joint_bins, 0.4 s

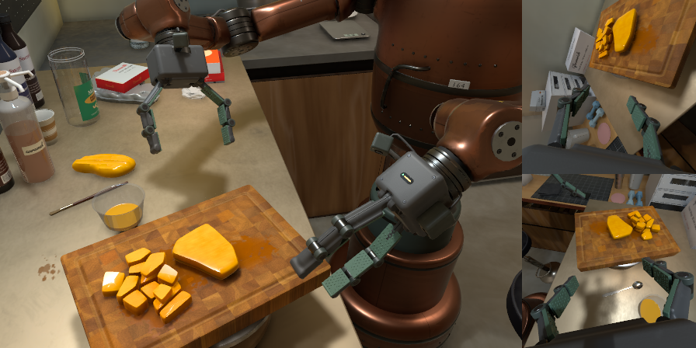R joints 58 52 -18 65 -94 81 -59, 751 -271 1099, 41 54 -74, 89 -40 21, 132. L joints 79 41 -62 76 64 -44 119, 881 55 1095, 67 -45 -59, -55 24 -80, 85. Torso joints 405. Camera 1231 194 1526, -67 -45 -60, -56 83 0

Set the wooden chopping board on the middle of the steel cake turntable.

128 128 128 129 128 128 129 255 128 128 128 129 126 128 130 255 128
